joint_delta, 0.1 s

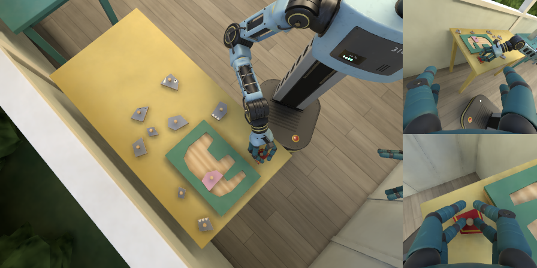R joints -4 39 -20 123 41 -58 82, 452 -139 40, 51 46 -73, 67 -74 0, 11, tips 19 -14 131, 19 13 130, -19 14 131, -19 -14 131. L joints -7 48 19 134 -85 74 -103, 406 187 248, 37 -77 -52, -77 -57 30, 112, tips 19 66 131, 19 -66 131, -19 -66 131, -19 66 131. Torso joints 680. Base. Camera 656 -310 976, -20 -9 -97, -38 92 -1

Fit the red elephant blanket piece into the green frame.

R500500500499499501500494t500503501i500497500m500502500r500498500 B500500500
